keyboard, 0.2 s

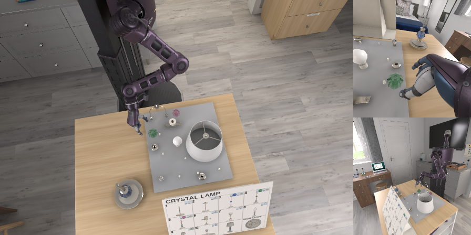R -194 1168 495, 44 89 -16, -33 0 -94, 42, tips 13 2 104, 13 77 105, 6 37 62, -8 34 55, -18 33 50. Base. Camera 1248, -3 91 42, 100 3 0

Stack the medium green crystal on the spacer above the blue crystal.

> d17 f19 s6 x4 thumb 0 1 0 middle -1 0 0
